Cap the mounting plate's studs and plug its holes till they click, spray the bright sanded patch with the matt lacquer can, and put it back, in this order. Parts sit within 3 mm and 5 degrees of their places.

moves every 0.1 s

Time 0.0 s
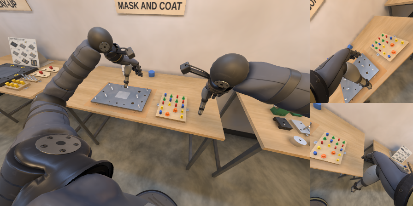C544 R551579324500600500552500586096t515488623i521606624m504606625r487607622l472604602e606540259 L473574361500600500448500414096t515512623i521394624m504394625r487393622l472396602e400573317 E531544

hold
B500500503
B500500510
B500500520
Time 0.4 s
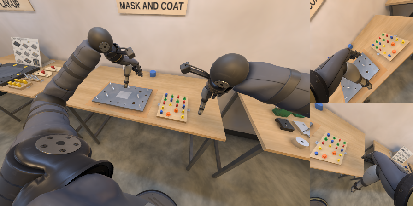C544 R551579324500600500552500586096t515488623i521606624m504606625r487607622l472604602e606540258 L473574362500600500448500414096t515512623i521394624m504394625r487393622l472396602e400573318 E531544

L498500500 B500500531
B500500541
R498500500 B500500550
R498500500 B500500557
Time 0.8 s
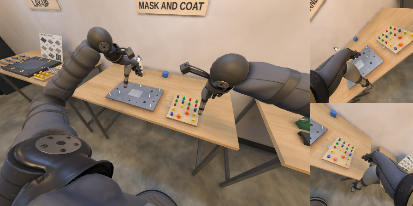C544 R551579324500600500552500586096t515488623i521606624m504606625r487607622l472604602e606540256 L473574361500600500448500414096t515512623i521394624m504394625r487393622l472396602e402573319 E531544

B500500564
L499500499 B500500569
R499499500 B500500574
B500500578
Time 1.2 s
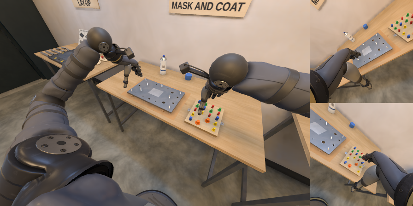C544 R550579325500600500552500586096t515488623i521606624m504606625r487607622l472604602e606540255 L473574361500600500448500414096t515512623i521394624m504394625r487393622l472396602e402573320 E531544

L499499500 B500500580
B500500581
B500500581
B500500579
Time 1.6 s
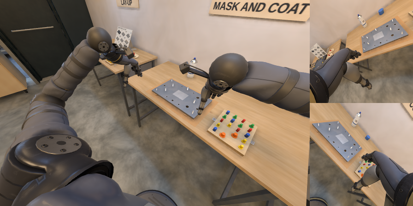C544 R550579325500600500552500586096t515488623i521606624m504606625r487607622l472604602e607540255 L472574361500600500448500414096t515512623i521394624m504394625r487393622l472396602e403573320 E531544

B500500576
B500500571
L501500499 B500500566
B500500559
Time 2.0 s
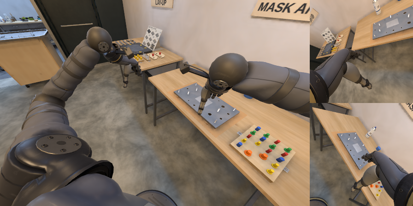C544 R551579325500600500552500586096t515488623i521606624m504606625r487607622l472604602e606540256 L473574361500600500448500414096t515512623i521394624m504394625r487393622l472396602e402573319 E531544

R501500499 B500500551
B500500542
B500500533
R502500499 L502500500 B500500524
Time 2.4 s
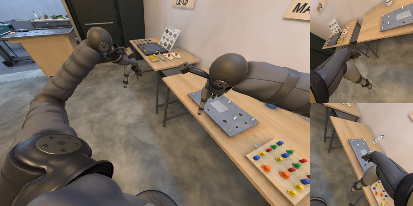C544 R551579325500600500552500586096t515488623i521606624m504606625r487607622l472604602e606540258 L473574361500600500448500414096t515512623i521394624m504394625r487393622l472396602e401573318 E531544

B500500514
R502500499 L502499500 B501500503
B505500490
B511500476
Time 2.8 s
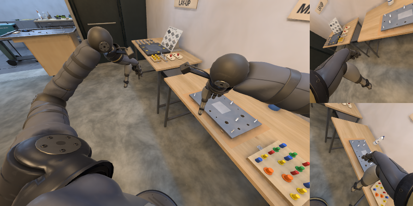C544 R551579324500600500552500586096t515488623i521606624m504606625r487607622l472604602e606540260 L473574362500600500448500414096t515512623i521394624m504394625r487393622l472396602e400573317 E531544

L503501501 B518499463
R504502502 B525499451
L504501502 B530498442
R503501501 L503500501 B534498434
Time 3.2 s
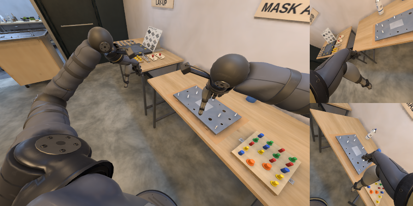C544 R551579324500600500552500586096t515488623i521606624m504606625r487607622l472604602e606540258 L473574362500600500448500414096t515512623i521394624m504394625r487393622l472396602e401573318 E531544

B536498429
L502499499 B538497426
B539497424
B538497427
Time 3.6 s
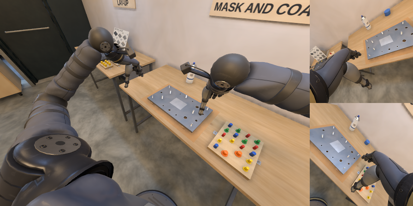C544 R551579324500600500552500586096t515488623i521606624m504606625r487607622l472604602e604540259 L474574362500600500448500414096t515512623i521394624m504394625r487393622l472396602e397573314 E531544

R501500499 B535498432
B532498438
B528498446
L498499498 B522499456
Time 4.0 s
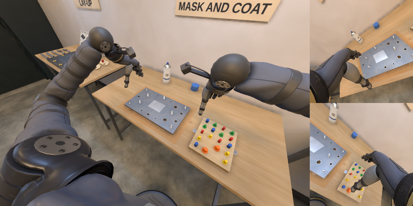C544 R551579324500600500552500586096t515488623i521606624m504606625r487607622l472604602e604540259 L474574362500600500448500414096t515512623i521394624m504394625r487393622l472396602e398573315 E531544

B516499470
R498499499 L497499498 B509499483
hold
R496499499 L496499498
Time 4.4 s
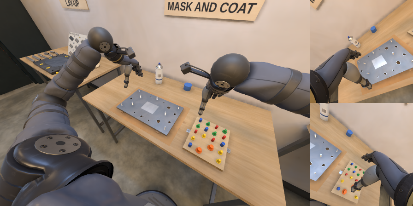C544 R551579324500600500552500586096t515488623i521606624m504606625r487607622l472604602e606540258 L473574361500600500448500414096t515512623i521394624m504394625r487393622l472396602e400573318 E531544

hold
hold
hold
hold
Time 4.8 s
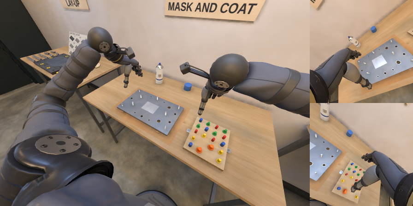C544 R551579324500600500552500586096t515488623i521606624m504606625r487607622l472604602e605540259 L473574362500600500448500414096t515512623i521394624m504394625r487393622l472396602e400573317 E531544

R500499499
hold
hold
hold
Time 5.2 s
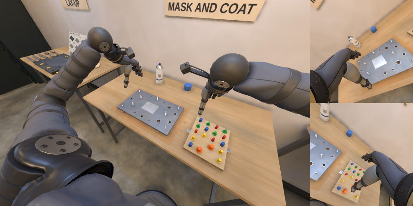C544 R551579324500600500552500586096t515488623i521606624m504606625r487607622l472604602e606540259 L473574362500600500448500414096t515512623i521394624m504394625r487393622l472396602e400573318 E531544

B500500500 E495499
E477495
E456490
E446488
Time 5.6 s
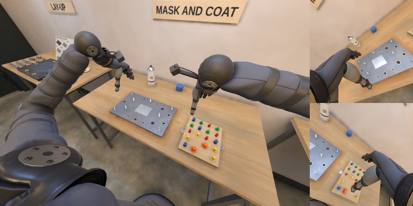C543 R540580329500600500542500591096t515488623i521606624m504606625r487607622l472604602e601541270 L458575358500600500458500409096t515512623i521394624m504394625r487393622l472396602e391574306 E525543

E456490
hold
hold
hold
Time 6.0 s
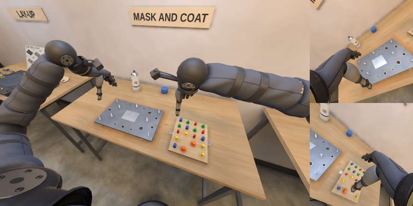C541 R527580333500600500531500595096t515488623i521606624m504606625r487607622l472604602e595541281 L443575352500600500469500405096t515512623i521394624m504394625r487393622l472396602e381574292 E518541

hold
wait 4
Li501500500m501500500r500516501l500505502
Li502500500r500543492l502529507
Lm502500500r502563465l506558492
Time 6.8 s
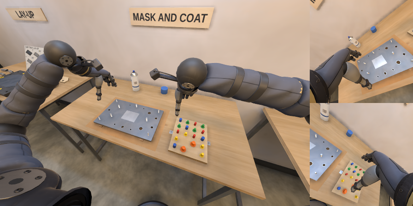C541 R527580333500600500531500595096t515488623i521606624m504606625r487607622l472604602e595541281 L442575351500600500469500405096t515512623i522394624m504394625r487402622l472399604e381575292 E518541

Li502500500r503549448l507559464
Lr502524457l505535455
Lr501504479l502509465
Ll500499486
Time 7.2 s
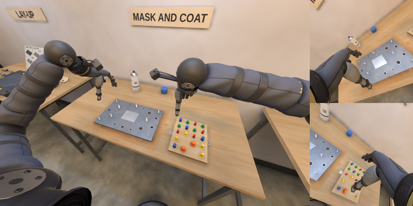C541 R527580333500600500531500595096t515488623i521606624m504606625r487607622l472604602e595541281 L442575351500600500469500405096t515512623i524395624m506394625r490460572l479462569e381575292 E518541

Lt500498501i500504501m500502500r500499495l500499494
R504500498 L505501498t500490501i500514501m500511500
R510500495 L511503495t500489501i500514501m500512500
R522500491 L522507491t500487501i500511500m500512500
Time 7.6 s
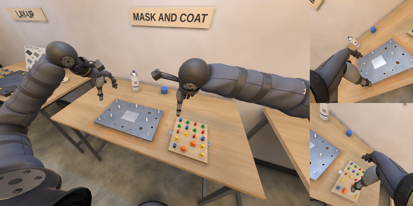C541 R529581332500600500531500595096t515488623i521606624m504606625r487607622l472604602e597542280 L445576351500600500469500405084t515504624i524407626m506403625r490460566l478461559e383575293 E518541

R532500486 L532510487500499500500t500488500i500510500m500512500
R541500482 L539512485t500487500i500511500m500512500e517505518
R546500480 L542513484500499500500t500488500i500511500m500512500e517503519
R547499480 L542514483500499500500t500488500i500511500m500512500e518500520
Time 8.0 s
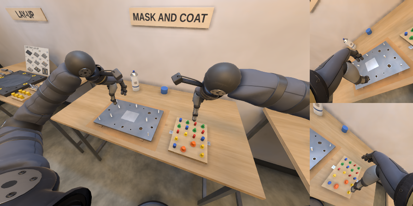C541 R545581325500600500531500595096t515488623i521606624m504606625r487607622l472604602e611543269 L460581345500600500471500404056t515489624i524419626m506417625r490460566l478461559e389578300 E518541

R546499480 L541515483500499500500t500490500i500512500m500512500e521499521
R546500480 L540515483500499500500t500491500i500506500m500512500e521496521
R547501479 L541516483500499500500t500492500i500506500m500505500e524495522
R547500479 L540517483t500497500m500504500e527495522
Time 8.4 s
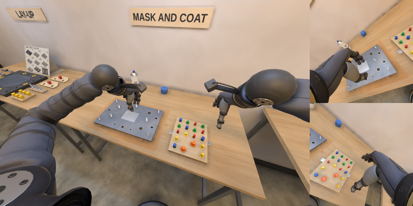C541 R562581317500600500531500595096t515488623i521606624m504606625r487607622l472604602e626546251 L475587338500600500472500404035t515479625i524429626m506430625r490460566l478461559e399576309 E518541

R547500480 L540518483500502500500t500496500e529500520
R547500480 L538518484500507499500t500495499i500504499m500505499
R546499480 L537519484500512499500t500498500i500500499m500501500
R546499479 L533519485500515500500
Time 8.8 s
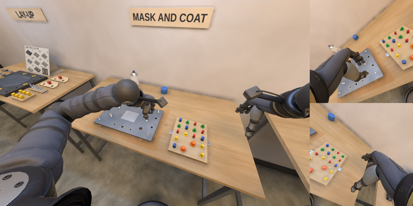C541 R585581307500600500531500595096t515488623i521606624m504606625r487607622l472604602e635550229 L494596330500600500463500407025t515473624i524434625m506434625r490460566l478461559e411579316 E518541

R546500479 L530518486500515500500i500498500
R547500480 L528517487500515500500
R546500480 L527516488500516500500
R543500481 L527517488500516499500
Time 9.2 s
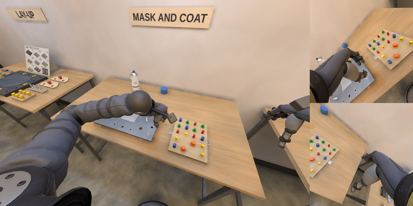C541 R605581299500600500531500595096t515488623i521606624m504606625r487607622l472604602e637553207 L507604325499600500443500418027t515474625i524432625m506433625r490460566l478461559e418584318 E518541

R539500483 L527517488500516499500
R529499488 L527519487500516500500
R518500492 L529520487500515500500
R509500496 L527525488500512499500
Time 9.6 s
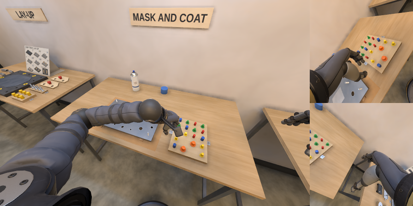C541 R618580293500600500531500595096t515488623i521606624m504606625r487607622l472604602e636554196 L519612319499600500425500434027t515474625i524432625m506433625r490460566l478461559e426590318 E518541

R503500499 L523532489500509499500
L515539493500505500500
L507542496
L502540499
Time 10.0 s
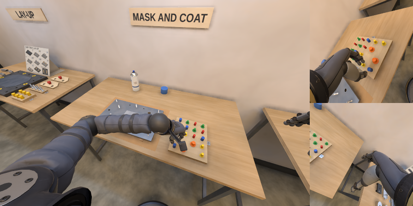C541 R619580292500600500531500595096t515488623i521606624m504606625r487607622l472604602e635554195 L526628316499600500420500440027t515474625i524432625m506433625r490460566l478461559e429598315 E518541

L500533500500500499500
L500524500
L500517499
L500509500500500500500
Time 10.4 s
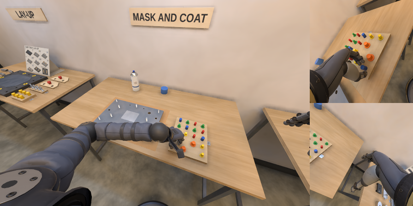C541 R619580292500600500531500595096t515488623i521606624m504606625r487607622l472604602e636554195 L526639316500600500420500441027t515474625i524432625m506433625r490460566l478461559e427603311 E518541

L499503500
hold
hold
R500500500 L500500500t500496500i500501501m500503500
L499501500t500494500i500504501m500505500
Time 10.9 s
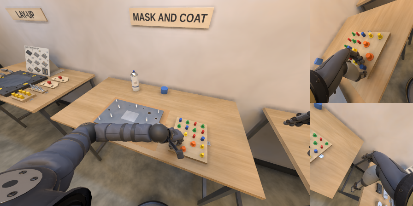C541 R619581293500600500531500595096t515488623i521606624m504606625r487607622l472604602e635554195 L526640316500600500420500441025t515473625i524432626m506434625r490460566l478461559e427603311 E518541

Lt500494500m500505500
Lt500495500i500507500m500505500
L500500500t500495500i500507500m500505500
L500499500t500495500i500507500m500505500
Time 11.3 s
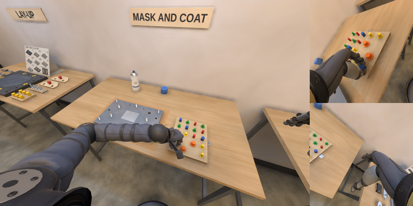C541 R619581293500600500531500595096t515488623i521606624m504606625r487607622l472604602e635554195 L526640316500600500420500441013t515467625i524440626m506439626r490460566l478461559e426603310 E518541

L500494500t500499500i500507500m500500499
L500486500t500500499i500508499
L500473500t500494498i499504498m500504498
L498464502t501487496i499504498m500507498r500500498l501500498
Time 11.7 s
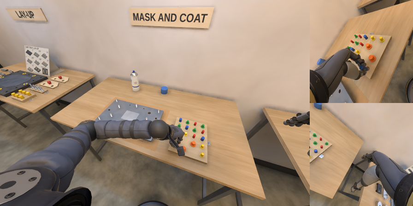C541 R619581293500600500531500595096t515488623i521606624m504606625r487607622l472604602e636554195 L526632316500600500420500441010t515467625i524445626m506440625r490460566l478461559e427601312 E518541

L490464511500497500500t501488497i499501499m500506499r500500497
L479470523500493500500t501488497i499502499l501499497
L470482533500489500500i499504499m500507498r500500497
L465493539500485500500i499504498m500508497r500500497l501500498
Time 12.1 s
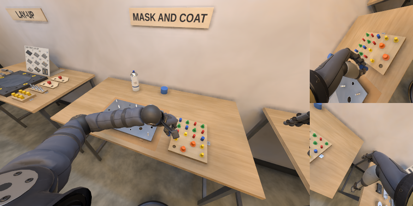C541 R619581293500600500531500595096t515488623i521606624m504606625r487607622l472604602e635554195 L516621327500600500428500431008t515465624i524444626m506439626r490460562l479460556e422594314 E518541

L464498540500483500500i499505498l500500498
L465498540500482500500i499504498r500500497l500500498e475489494
L466498539500482500500e479489495
L466498539500482501500m499508496r500499497l500499498e483491495
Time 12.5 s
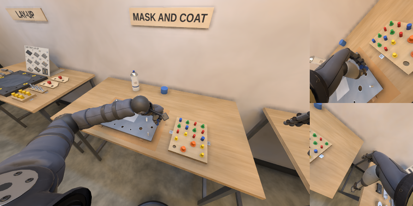C541 R619580293500600500531500595096t515488623i521606624m504606625r487607622l472604602e635554195 L501620344500600500448500414008t515465625i524444625m507439626r490460560l479460554e411590312 E518541

L465499540500483501500e485492495
L466500539500484500500e486492495
L472504532500488500500i499503499r500499498l500499498
L480509522501493500500
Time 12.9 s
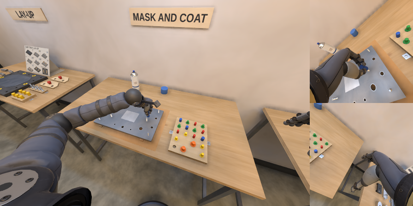C541 R619581293500600500531500595096t515488623i521606624m504606625r487607622l472604602e636554195 L488622359500600499467499406008t516465625i524444625m506440626r490459557l478458552e405587310 E518541

L489514512501497500500t501488496i499504499
L495514505t501487496m500508497r499499499
L499509502
L500503500t500487496m500509496r500499499
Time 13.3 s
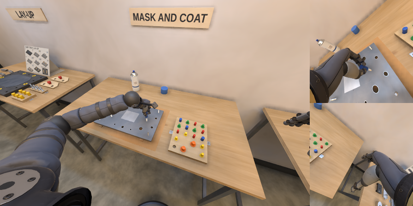C541 R619581293500600500531500595096t515488623i521606624m504606625r487607622l472604602e636554195 L486626361500600500468500405008t516465624i524444625m506440626r490458556l478458551e403589308 E518541

hold
hold
Li499505498
L500502501t500486495
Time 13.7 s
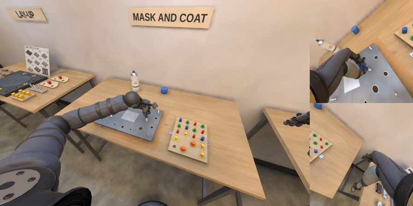C541 R619581293500600500531500595096t515488623i521606624m504606625r487607622l472604602e635554195 L486626361500600500468500405008t516465624i524444625m506440626r490457556l478458551e403589308 E518541

L500504502m500510495
L500505501
L500505500
L500506500
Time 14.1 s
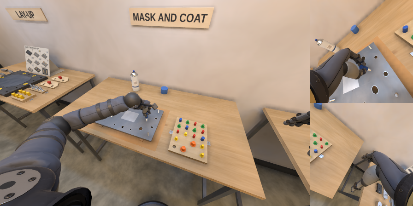C541 R619581293500600500531500595096t515488623i521606624m504606625r487607622l472604602e635554195 L486628362500600500468500405008t516465624i524444625m507440625r490457556l478458551e403589307 E518541

L499506500
L499506500
L500506500
L500506500
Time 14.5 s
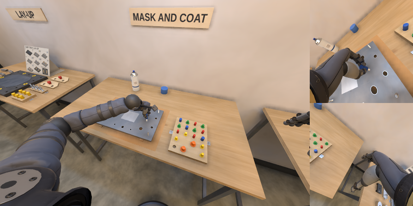C541 R619581293500600500531500595096t515488623i521606624m504606625r487607622l472604602e636554195 L486631362500600500468500405008t516465624i524444625m507440625r490457556l478458551e403590307 E518541

hold
L500501500
hold
hold
L500504499
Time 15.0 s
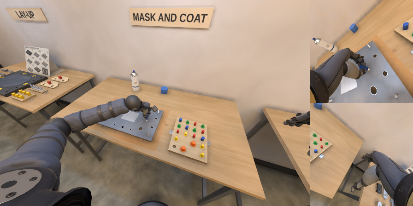C541 R619581293500600500531500595096t515488623i521606624m504606625r487607622l472604602e635554195 L486632362500600500468500405008t516465624i524444625m507440625r490457556l478458551e403591307 E518541

L501509499t499489496i499503499m499508496
L501510499t500496499i500501500m500503499
L500508500t500501500i500499500m500499500
L500505500t500502500i500498500m500498500
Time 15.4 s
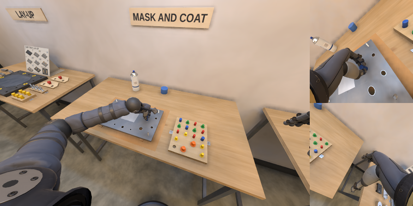C541 R619581293500600500531500595096t515488623i521606624m504606625r487607622l472604602e635554195 L486636362500600500468500405010t516466625i524443625m506439625r490457556l478458551e404592306 E518541

L500503500t500503500i500497500m500497500
Lt500504500i500495500m500496500
L499497500t500505500i500493500m500495500r500500503l500502504
L500488500i500494500m500498500r500501503l500501503
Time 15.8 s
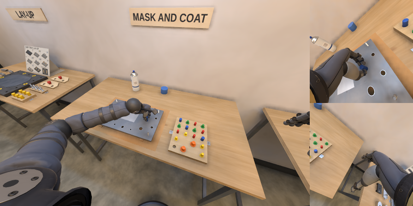C541 R619581293500600500531500595096t515488623i521606624m504606625r487607622l472604602e635554195 L486636362500600500468500405019t516470625i524438625m506435625r490457556l478459551e404592306 E518541

L500481502r500502507l501502506
L502486509r500501504
L504496514l500500503
L504504511t499500500r500500502l500500502
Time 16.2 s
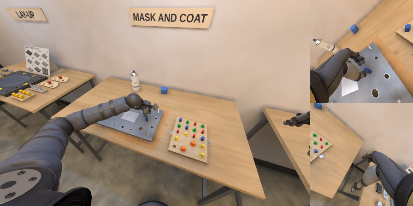C541 R619581293500600500531500595096t515488623i521606624m504606625r487607622l472604602e636554195 L487631365500600500468500405023t516473625i524435625m506434625r490459562l479460557e406591308 E518541

L502508504l500500502
L500510500r500500502
L499512499r500500502
L499515500t500499500
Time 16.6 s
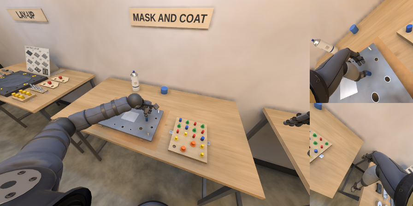C541 R619581293500600500531500595096t515488623i521606624m504606625r487607622l472604602e636554196 L488633367501600501468501405022t515472624i524435625m506434625r490459564l478460559e407592309 E518541

L499516501
L498517501r500501501
hold
Lt501500501
hold
L498515501t501501501
L498510501
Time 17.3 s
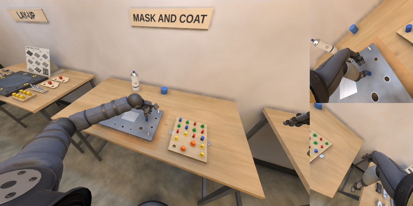C541 R619581293500600500531500595096t515488623i521606624m504606625r487607622l472604602e635554196 L488633367501600500468500405022t514472624i524435625m506434625r490460566l478460559e407592309 E518541

L500503501t502501501e499497501
L505488498
L514475493
L529475485501504500500t499500500
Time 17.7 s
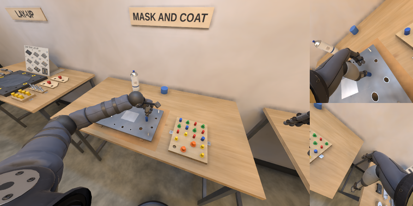C541 R619580292500600500531500595096t515488623i521606624m504606625r487607622l472604602e636554195 L491627364500600500468500405023t516473625i524435625m506434625r490460566l478460559e409590310 E518541

L541486478500508500500
L547495476500510500500
L548499477500511500500
L547500477500511500500e533503511
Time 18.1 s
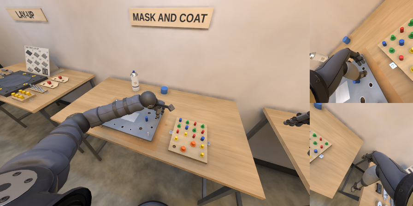C541 R619581293500600500531500595096t515488623i521606624m504606625r487607622l472604602e635554195 L509624355500600500455500410023t515472625i524435625m506434625r490460566l478460559e421593315 E518541

L547499477500512500500
L547499476500513500500
L547500476500513500500
L547501477500512500500
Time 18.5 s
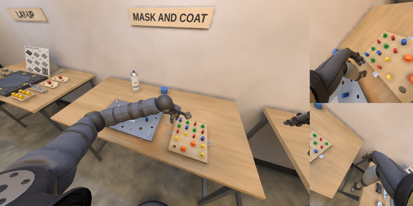C541 R619580293500600500531500595096t515488623i521606624m504606625r487607622l472604602e635554195 L530624345499600500440500420023t515472625i524435625m506434625r490460566l478460559e436594319 E518541

L547500477500512499500
L547499476500512499500e538498502
L547500476500512500500
L547500476500510500500
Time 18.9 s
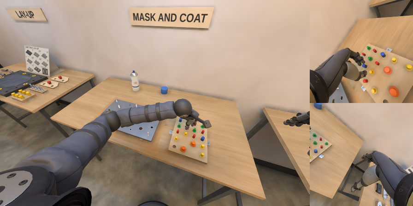C541 R619580293500600500531500595096t515488623i521606624m504606625r487607622l472604602e636554195 L550624335499600500426499432023t515472625i524435625m506434625r490460566l478460559e454593319 E518541

L546502477500509499500
L538513481500507499500
L528526486500504500500
L515531492
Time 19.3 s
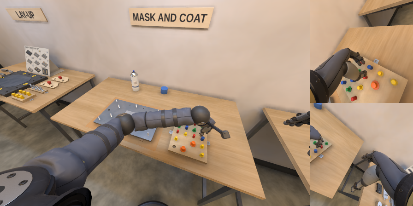C541 R619581293500600500531500595096t515488623i521606624m504606625r487607622l472604602e635554195 L567629327499600500420499440023t515472625i524435625m506434625r490460566l478460559e468595316 E518541

L505529497
L499522500
L499515500e496504499
L499508500
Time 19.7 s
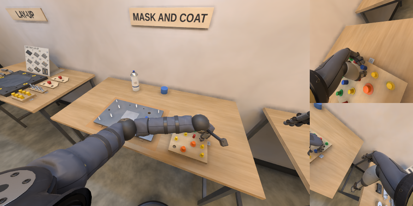C541 R619580293500600500531500595096t515488623i521606624m504606625r487607622l472604602e636554195 L568639326499600500420499440023t515472625i524435625m506434625r490460566l478460559e468599313 E518541

hold
hold
hold
L500501500t500493500i500505500m500505500
L500501501
